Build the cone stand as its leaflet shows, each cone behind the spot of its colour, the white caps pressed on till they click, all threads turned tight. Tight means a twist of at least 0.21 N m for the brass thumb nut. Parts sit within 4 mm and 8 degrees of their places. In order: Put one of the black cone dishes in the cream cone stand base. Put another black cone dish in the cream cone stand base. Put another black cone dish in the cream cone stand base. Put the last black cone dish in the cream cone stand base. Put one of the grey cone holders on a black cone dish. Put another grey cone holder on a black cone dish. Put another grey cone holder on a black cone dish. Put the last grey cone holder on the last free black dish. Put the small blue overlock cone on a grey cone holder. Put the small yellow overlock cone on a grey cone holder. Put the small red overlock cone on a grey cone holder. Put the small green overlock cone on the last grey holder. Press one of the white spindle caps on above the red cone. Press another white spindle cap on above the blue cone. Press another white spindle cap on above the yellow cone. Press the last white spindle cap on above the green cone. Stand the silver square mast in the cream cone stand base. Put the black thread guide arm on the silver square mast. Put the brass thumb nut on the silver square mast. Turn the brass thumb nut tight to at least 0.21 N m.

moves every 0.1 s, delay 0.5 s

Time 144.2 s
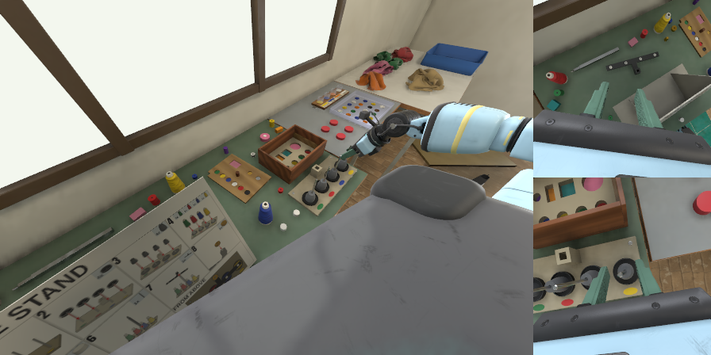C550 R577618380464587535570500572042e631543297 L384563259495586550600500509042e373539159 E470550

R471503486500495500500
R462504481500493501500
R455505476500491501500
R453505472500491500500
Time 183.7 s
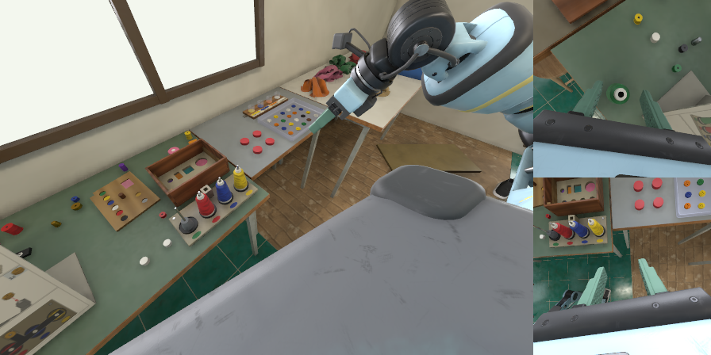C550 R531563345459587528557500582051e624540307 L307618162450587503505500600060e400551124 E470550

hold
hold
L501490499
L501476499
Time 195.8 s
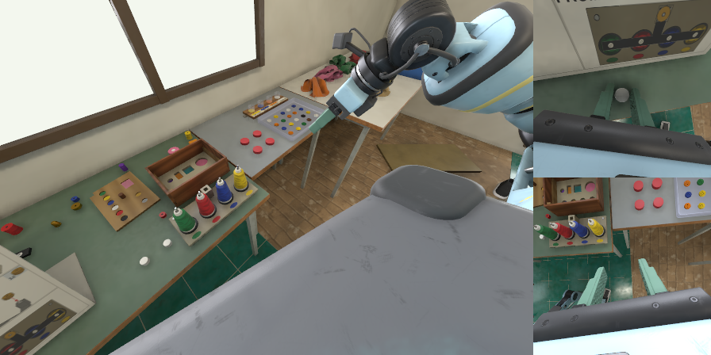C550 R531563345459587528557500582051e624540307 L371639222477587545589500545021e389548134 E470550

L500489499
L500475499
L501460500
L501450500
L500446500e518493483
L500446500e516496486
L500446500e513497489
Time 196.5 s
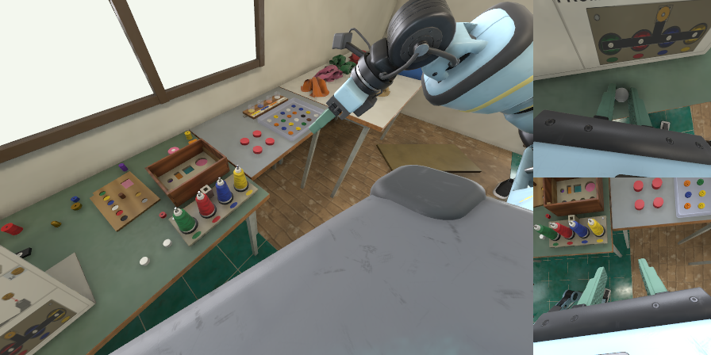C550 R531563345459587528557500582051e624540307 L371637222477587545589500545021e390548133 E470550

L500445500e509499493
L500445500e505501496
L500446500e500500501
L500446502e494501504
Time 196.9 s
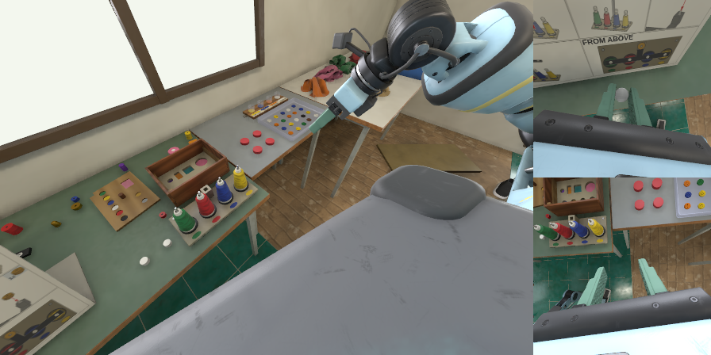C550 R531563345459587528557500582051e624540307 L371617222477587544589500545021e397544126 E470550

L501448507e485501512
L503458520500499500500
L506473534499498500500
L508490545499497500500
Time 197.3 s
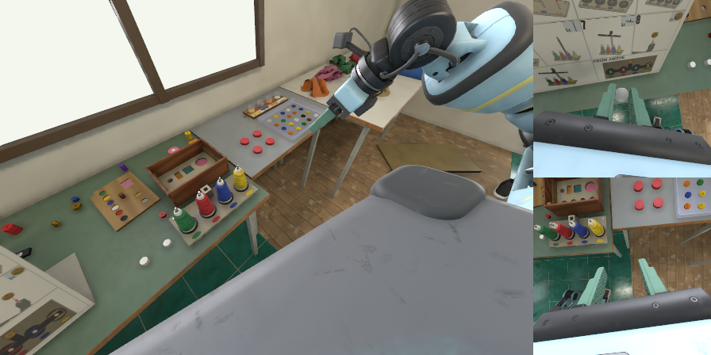C550 R531563345459586529557500582051e624540307 L371593222477587545589500545021e401544122 E470550

L509503551500497500500
L509509553501497500500
L511510553501497500500
L513511552500497500500
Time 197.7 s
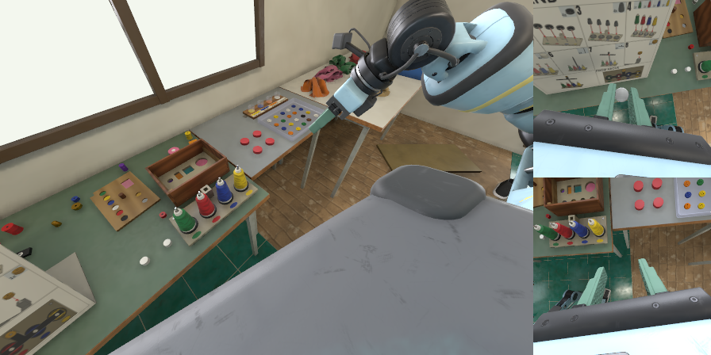C550 R531563345459587529557500582051e623540307 L372571226477587545589500546021e395544128 E470550

L514512551500497500500
L516512550500496500500
L519512549500496500500e491500562
L521513548500497501500
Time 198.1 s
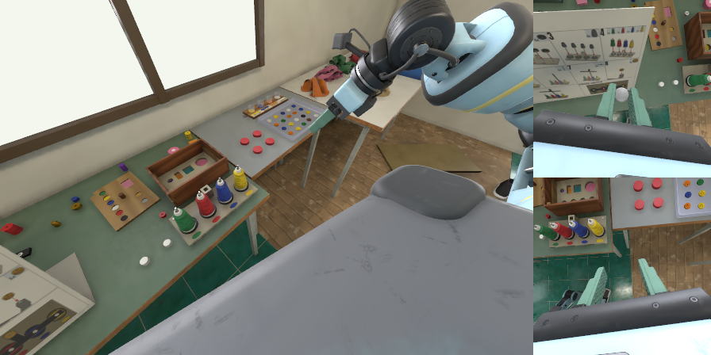C550 R531563345459587529557500582051e624540307 L376571247475587543587500550021e378541149 E470550

L522513547501497501500
L525514545501496500500
L528514543500496500500
L531514541500496500500
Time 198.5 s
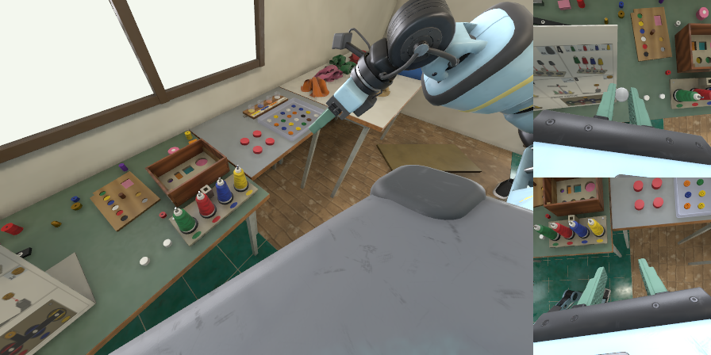C550 R531563345459587529557500582051e624540307 L382576270474587541584500554021e369542176 E470550

L531514536501496500500e516504549
L526511527
L521507520500498500500
L523508519500497500500
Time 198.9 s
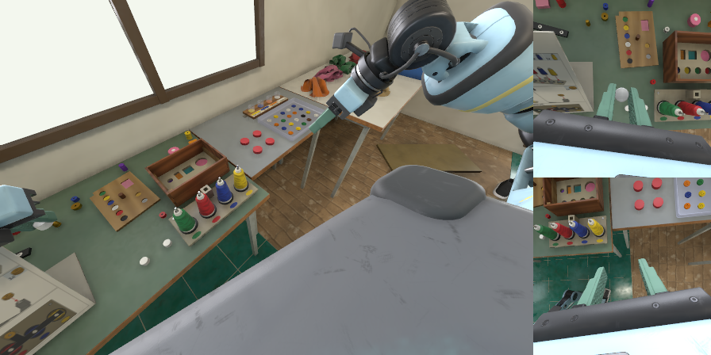C550 R531563345459587529557500582051e624540307 L392582290471587540581500559021e369543203 E470550

L529512521500497500500
L537514524500497500500
L543514524500496500500
L547515521500496500500
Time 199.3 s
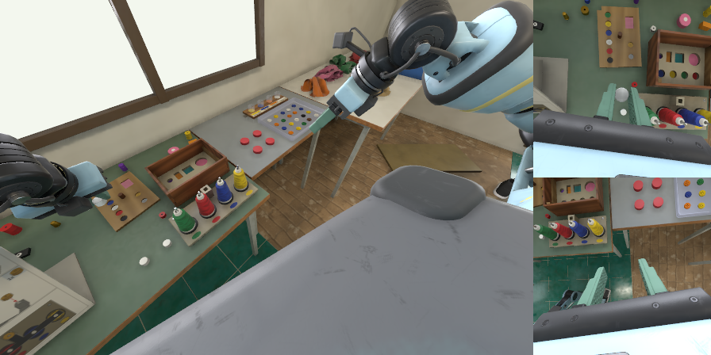C550 R531562345459587528557500582051e624540307 L405587306469587539578500563021e375545223 E470550

L549515518501496500500e536507536
L549515515501496500500e537506532
L545514513500497500500
L534513510500498500500
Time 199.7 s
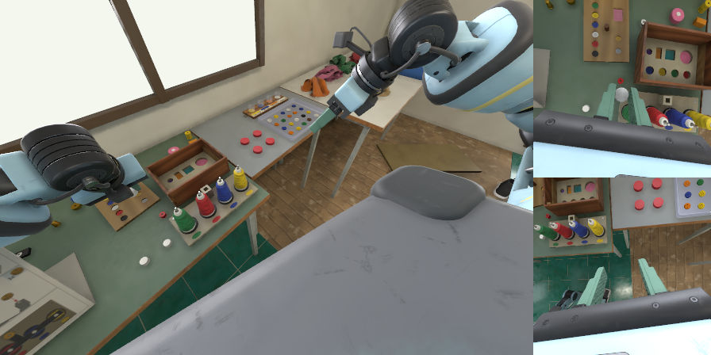C550 R531562345459587529557500582051e624540307 L418592315467587537575500567021e384548238 E470550

L520511506
L509506502
L502502500
hold
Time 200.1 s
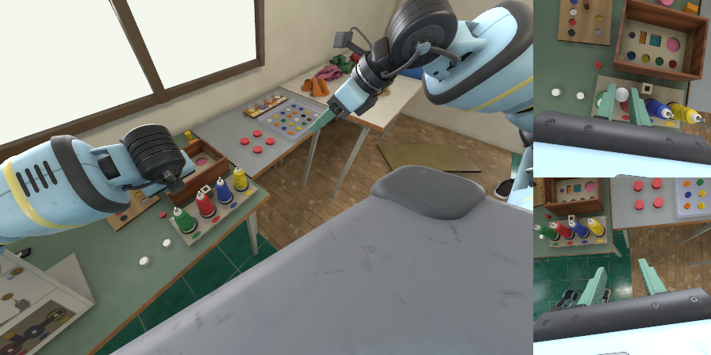C550 R531562345459587529557500582051e624540307 L438599323465587535570500571021e399552254 E470550

hold
L500505500500499500500
L500509500
L500509500
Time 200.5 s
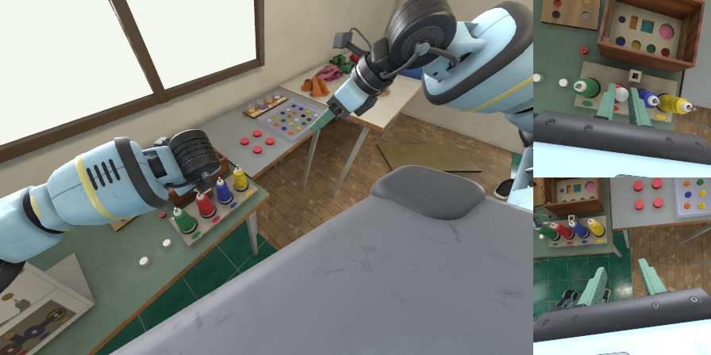C550 R531563345459587528557500582051e624540307 L449603326464587534569500573021e408554260 E470550

L500506501
L500506500
L500506500
L500507500
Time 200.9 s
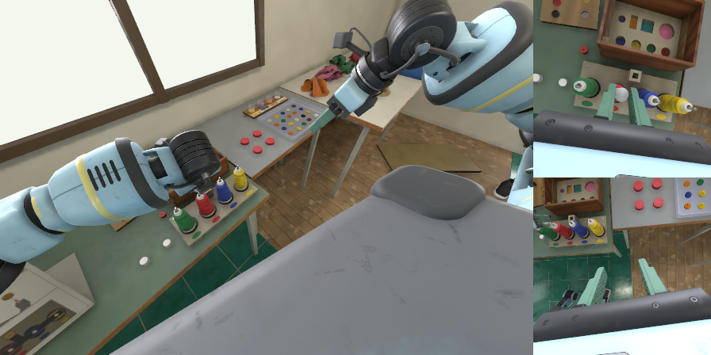C550 R531562345459587529557500582051e624540307 L449604326464587534568500573021e408555260 E470550

L500508500
L500508500
L500509500
L500509500
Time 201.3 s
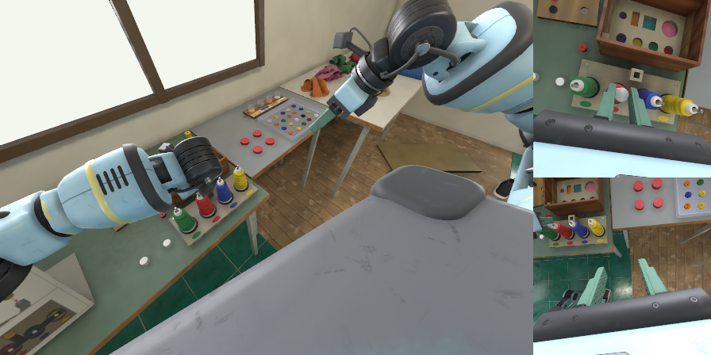C550 R531562345459587528557500582051e624540307 L449608326464587534568500573021e408557260 E470550

hold
L500506501
L500503501
L500500501
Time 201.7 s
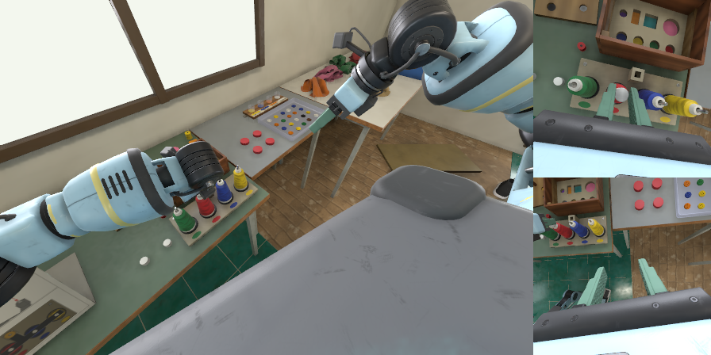C550 R531562345459586529557500582051e624540307 L449610327463586535568500573021e408558260 E470550

L500497501
hold
hold
L500498501
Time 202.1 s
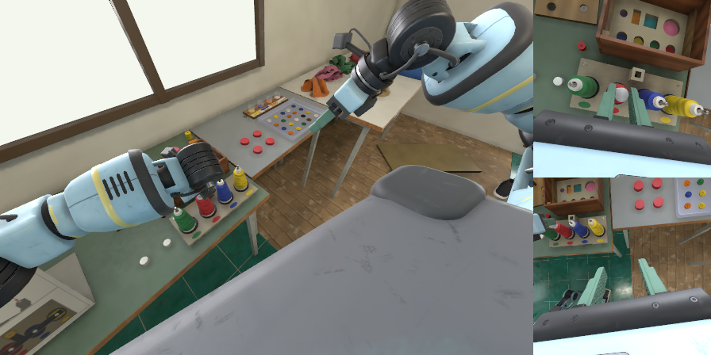C550 R531563345459587528557500582051e624540307 L449610327463586535568500573021e409558260 E470550

L500500501500500500511
hold
hold
hold
R498501500500500500490 L500498499
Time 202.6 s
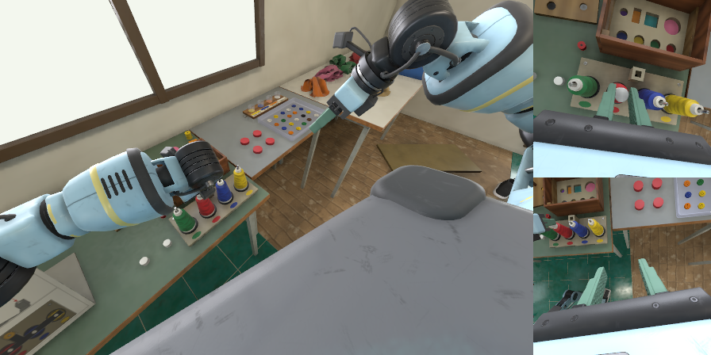C550 R531562345459587529557500582051e624540307 L449610326464587534568500573021e409558260 E470550

R490505498500501500500 L499489498500501500500
R480510496500503500500 L496479496
R468515493500504500500 L488473488500504500500
R458520491500505500500 L479470479500507500500
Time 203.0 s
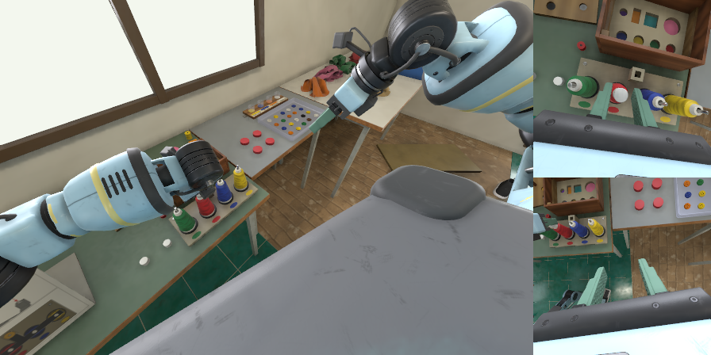C550 R531562345459587529557500582051e624540307 L449610327464587534568500573032e409558260 E470550

R454522491500506500500 L472474472500508500500
R453521491500506500500 L469479468500509500500
R454521490500506501500e453508528 L467482467499510500500
R454522490501506501500 L467481467499511500500e463487457
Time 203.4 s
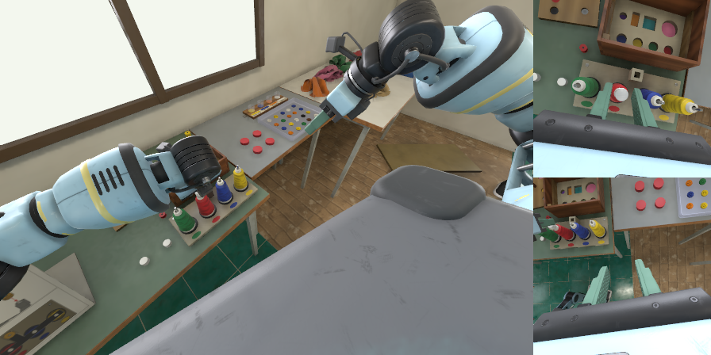C550 R526565344459587529558500581041e620541310 L448605326464587534569500573032e407556259 E470550

R454522490501506500500 L467481466500511500500e466487453
R454521490500506500500 L468482466500510500500e469489450
R454522490500506500500 L468483466499510500500e473491448
R454522490500505501500 L468481467499510500500e476491444
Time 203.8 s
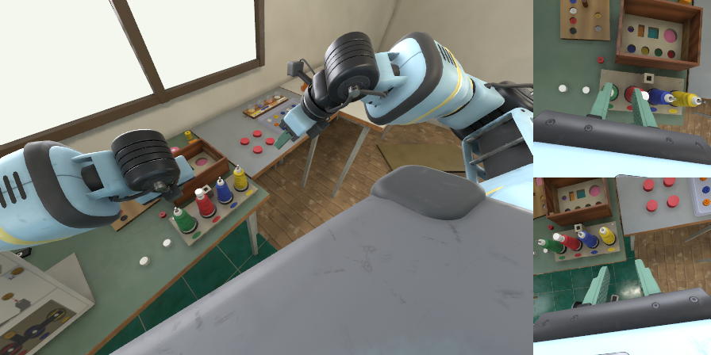C550 R507574340462587532565500576041e604545324 L437594314468587539577500564032e392550248 E470550

R454522490500505501500 L468482467500510500500
R455521491500506500500 L468482467500510500500
R456522490500506500500 L467482466500510500500
R457520491500505500500 L467481466500510500500
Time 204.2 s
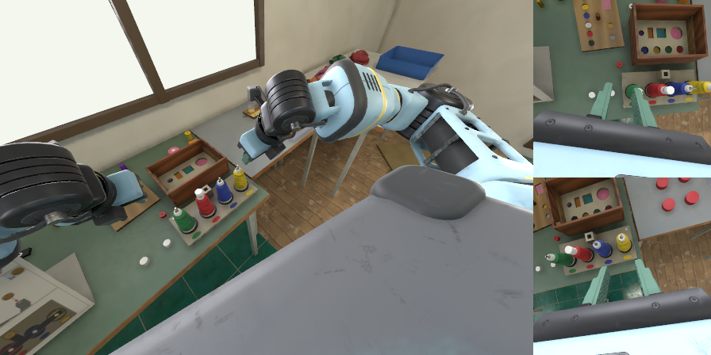C550 R487584335466587536572500570041e581550334 L423585300475587543586500551032e377545228 E470550

R466516493500504500500 L468482466500510500500
R478511495500503501500 L469482467500511500500
R490505497 L469482468499510500500
R497501499 L471482469499509500500
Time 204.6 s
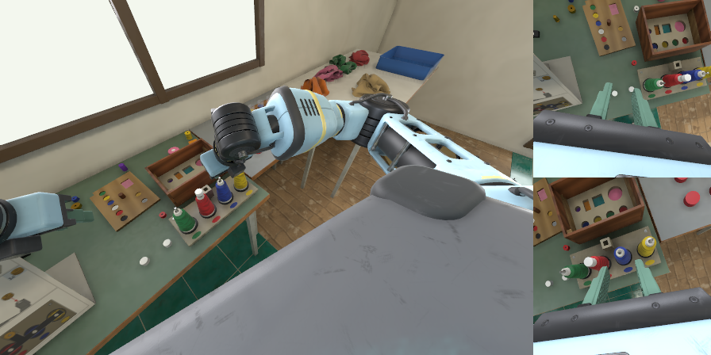C550 R467593331469587539577500563041e557556335 L409577285482587546593500537032e369542202 E470550

L477486476500508500500
L484491484500506500500
L492496492
L497499498
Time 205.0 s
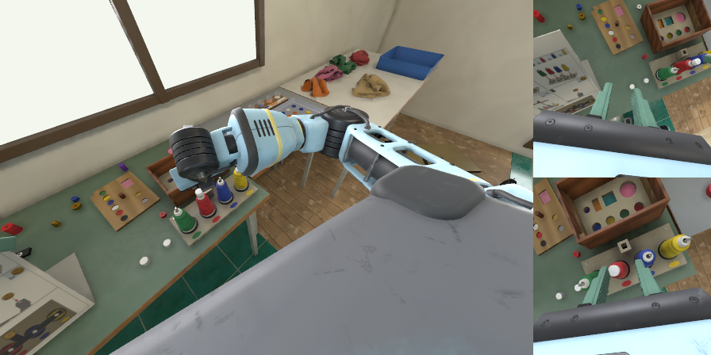C550 R452600327471587540581500558041e541560332 L395569270489587549598500522032e369541176 E470550

hold
hold
hold
B499504500
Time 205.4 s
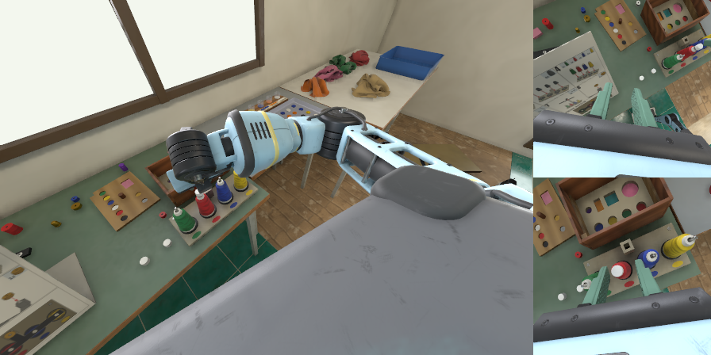C550 R451601327471587541582500558041e540560332 L384563260495587549600500510032e373540161 E470550

B497510501
B495516502
B494522503
R499500499 B493527503
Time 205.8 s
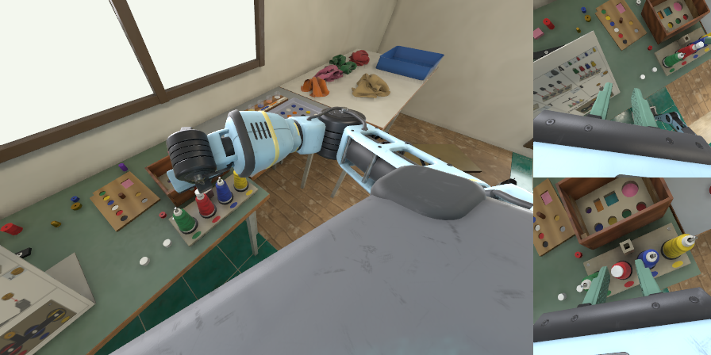C550 R451601327471587540581500558041e540560332 L383563259495587549600500510032e373540160 E470550

B491531503
B490533504
B490534504
B491533504
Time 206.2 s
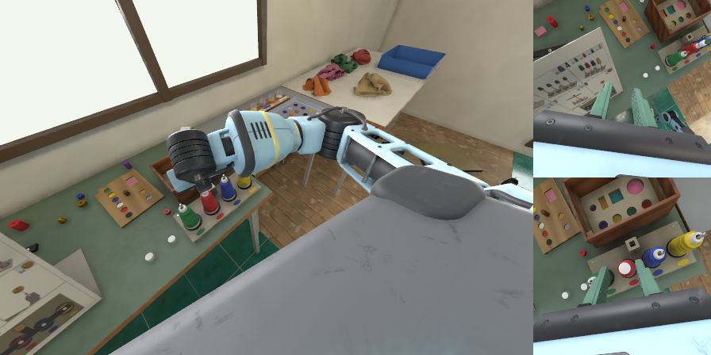C550 R451601327471587540581500558041e541560333 L383563259495587549600500510032e374540161 E470550

B491532504
B492528504
B493524503
B495519502
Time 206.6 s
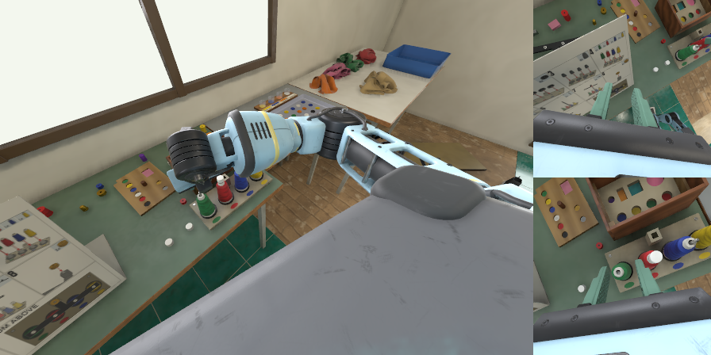C550 R451601327471587540581500558041e542560334 L383563259495587549600500510032e374540162 E470550

B496513501
hold
hold
R502500501500500500500
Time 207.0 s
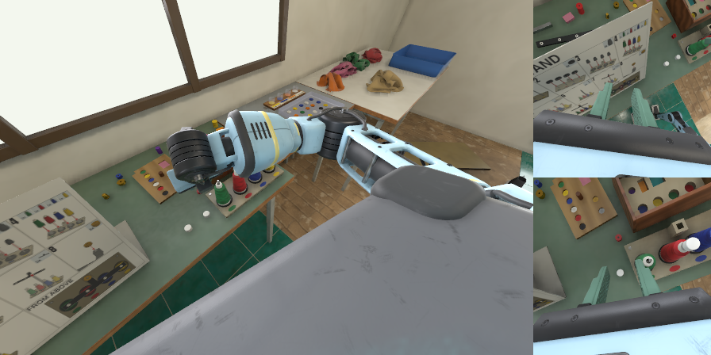C550 R452601327471587541582500558041e542560333 L383563259495587549600500510032e374540161 E470550

hold
hold
hold
hold
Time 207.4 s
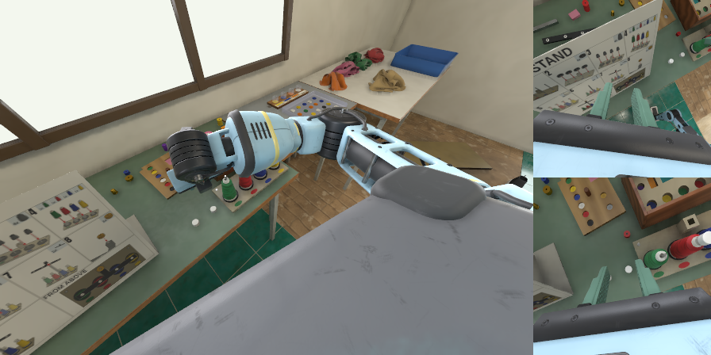C550 R452601327471587541582500558041e541560333 L383563259496587549600500510032e373540160 E470550

hold
R500509500
R499519500
R500530500
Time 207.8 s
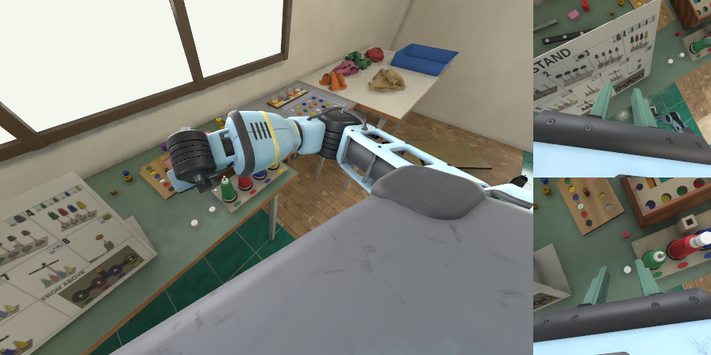C550 R452601327471587541582500558041e540560332 L383563259495587549600500510032e373540160 E470550

R500537501
R500541500
R500538500
R500529500
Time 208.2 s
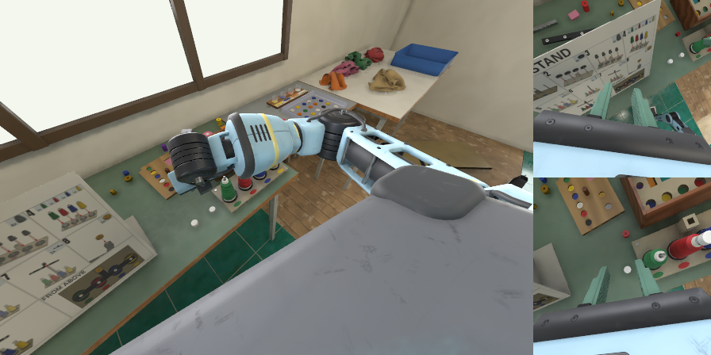C550 R451603327471587541582500558041e540561332 L383563259495587549600500510032e373540160 E470550

R500520500
R500510500
hold
hold
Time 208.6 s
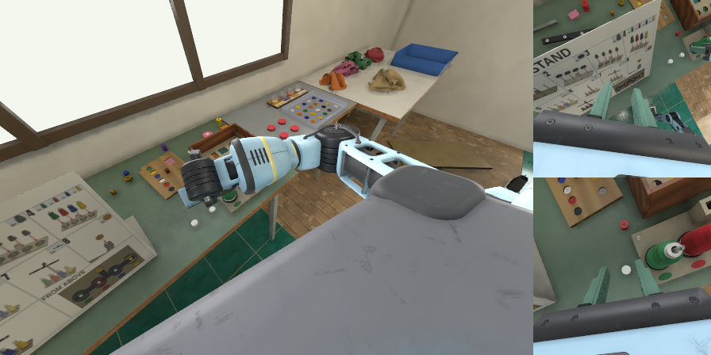C550 R451619327471587541582500558041e541569330 L383563259495587549600500510032e373540160 E470550

R500507500
R500514500
R499520500e498506497
R499521500
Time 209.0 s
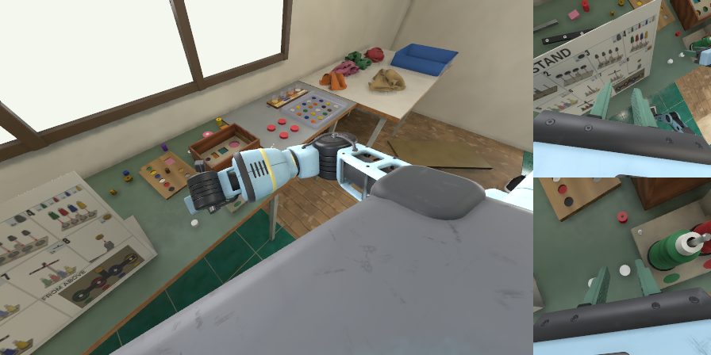C550 R451627327471587541582500558041e541574328 L383563259495587549600500510032e373540160 E470550

R499519500
R500515500500500500460
R500508500500500500460
R500504500500500500466
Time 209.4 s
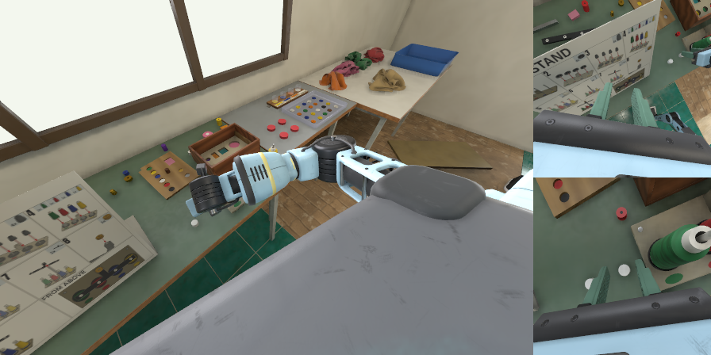C550 R451631327471587541582500558041e542575328 L383563259495587549600500510032e373540160 E470550

hold
hold
hold
hold
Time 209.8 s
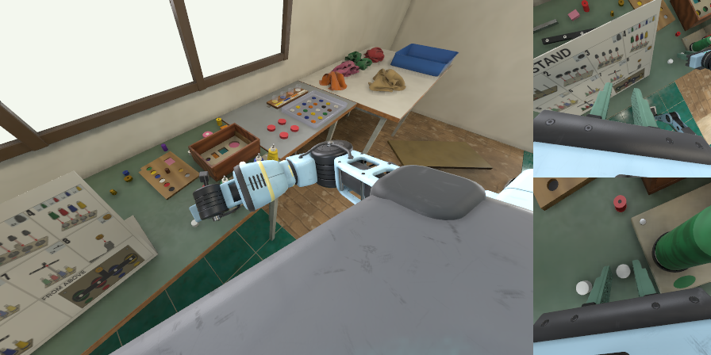C550 R451638327471587541582500558026e541578326 L383563259495587549600500510032e373540160 E470550

R500489500
R500475500
R500459500
R500450500
R501446501e498471510
R504447504
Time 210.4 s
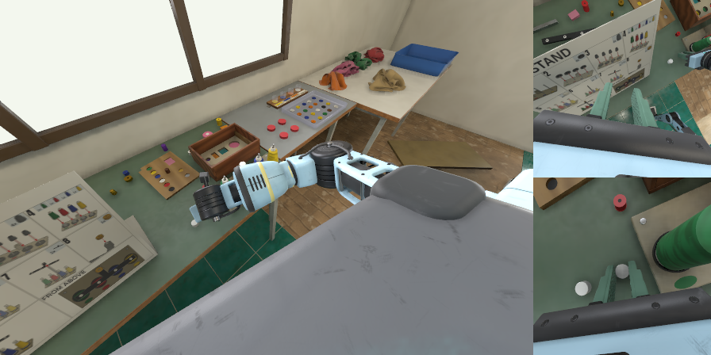C550 R451638327471587541582500558021e541579326 L383563259495587549600500510032e373540160 E470550

R512453513500499500500
R522462522500497500500
R531477531500496500500
R536490536500496500500
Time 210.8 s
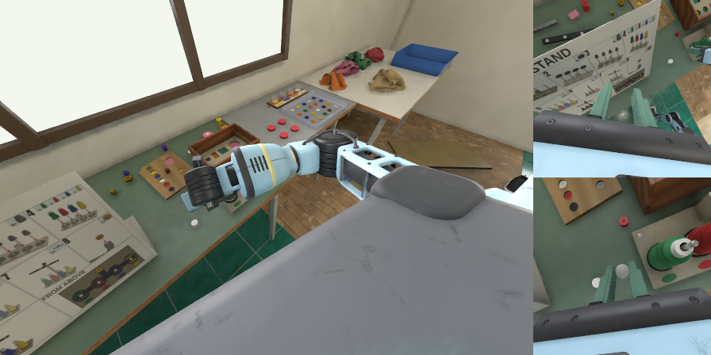C550 R451620327471587541581500558021e541572329 L383563259495587549600500510032e373540160 E470550

R538498538500496499500
R538500538500495499500
R539501538500495500500e546492497
R539500538500495500500
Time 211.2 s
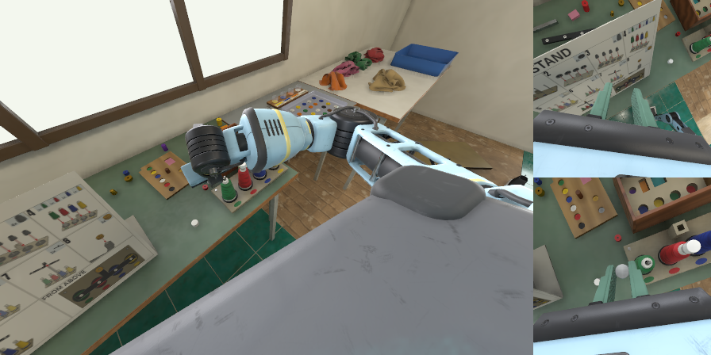C550 R458601334470586540580500560021e547561334 L383563259495587549600500510032e373540160 E470550

R537500536500496500500
R533502532500496500500
R523507522
R512510512500499500500
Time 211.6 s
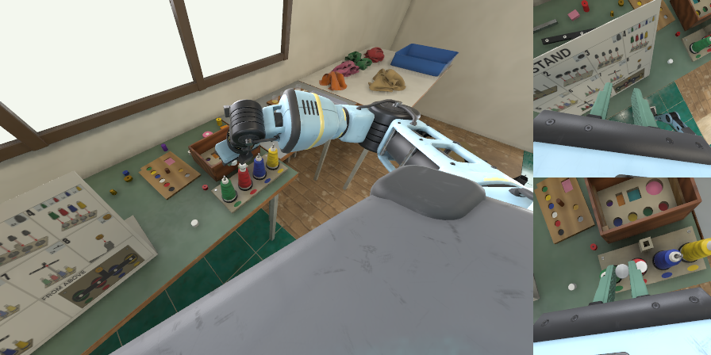C550 R474600351468587538575500566021e567558335 L383563259495587549600500510032e373540160 E470550

R504508505
hold
hold
hold
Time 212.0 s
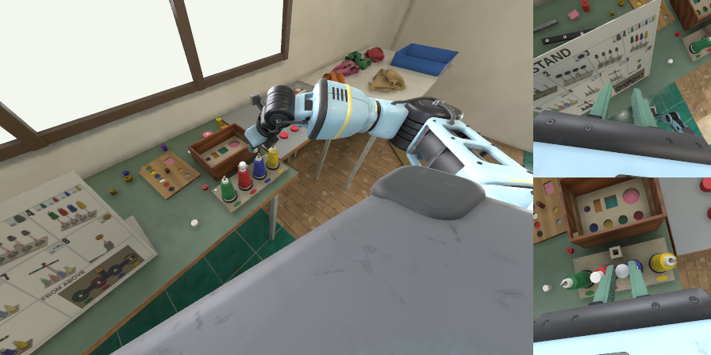C550 R489600366465587536571500570021e584555332 L383562259495587549600500510032e373540160 E470550

R500505499
R501509499
R501509499
R500506500
R500505500
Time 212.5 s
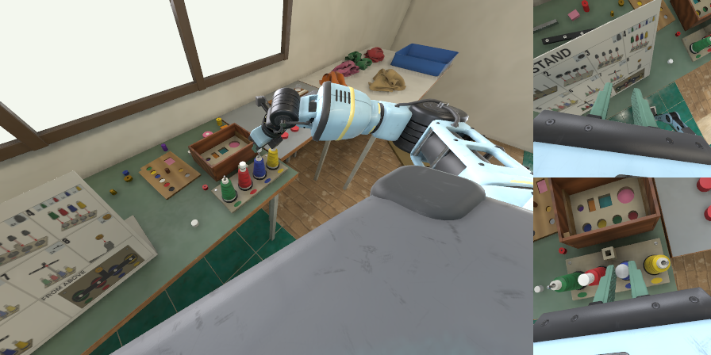C550 R491603368465587536571500571021e587556331 L383562259495587549600500510032e373540160 E470550

R500506500
R500507500
R500509500
R500508500
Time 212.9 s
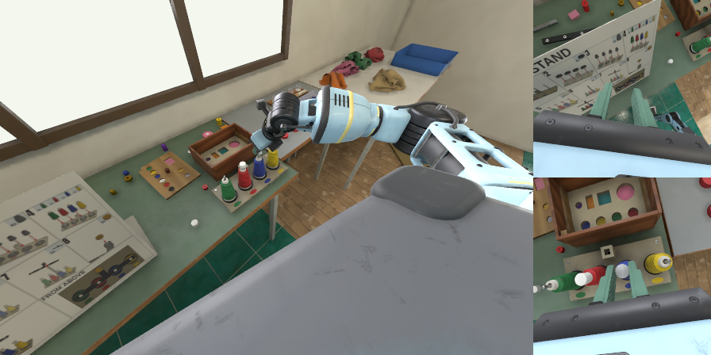C550 R492606368465587535571500571021e587557331 L383562259495587549600500510032e373540160 E470550

R500509500
R500510500
R500509499
R500506499
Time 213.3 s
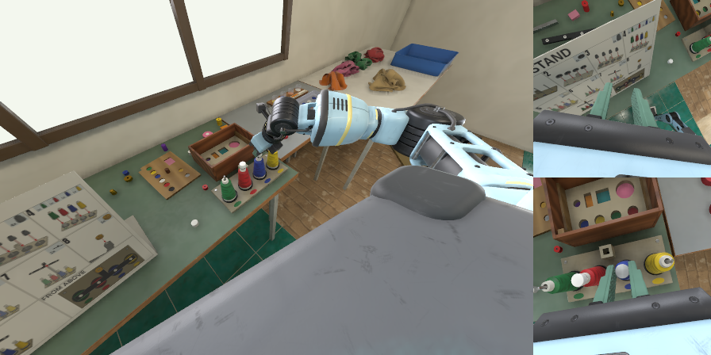C550 R492608368465586536571500570021e587559330 L383562259495587549600500510032e373540160 E470550

R500503499
R500500499
R500498499
R500497499
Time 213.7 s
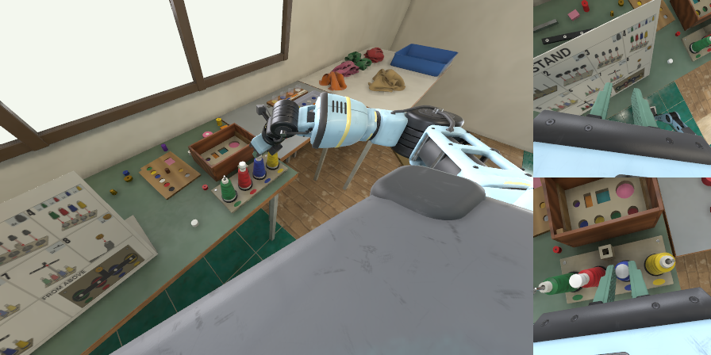C550 R491609368464586537571500570021e587559331 L383563259495587549600500510032e373540160 E470550

hold
hold
R500499499
R500500499500499500511
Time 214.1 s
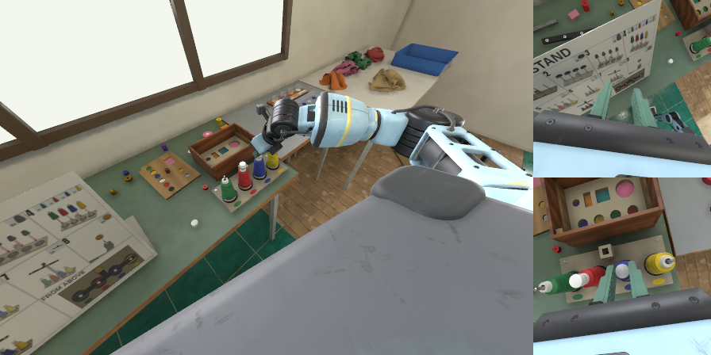C550 R492609368465586536571500570021e587559330 L383562259495587549600500510032e373540160 E470550

hold
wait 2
R500498500
R499489499e499492502
R495479496500500500510
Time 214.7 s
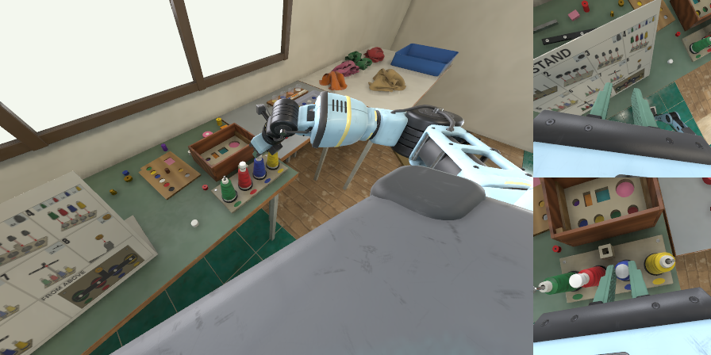C550 R491609368465586536571500571021e587559330 L383562259495587549600500510032e373540160 E470550

R486478486
R476484475
R467491468
R463497465
